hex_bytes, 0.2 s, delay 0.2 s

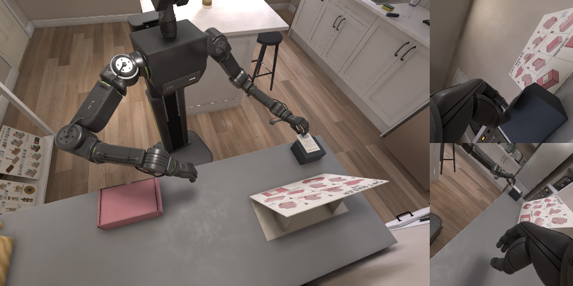R -71 722 314, -7 100 -2, 96 7 26, 19, tips 13 24 105, 17 56 105, 3 55 105, -11 56 102, -23 58 92. L 514 789 591, 57 47 -67, -15 87 48, 5, tips 13 -28 104, 18 -46 106, 3 -46 105, -10 -47 102, -23 -49 91. Base. Camera 1689, 6 84 55, 100 -7 0

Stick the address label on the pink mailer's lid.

800800800800800800C2E800800800800800800800800800800800800800800800800800800800800800FFF8007F280280080080080080080080080E80180081E801800800800
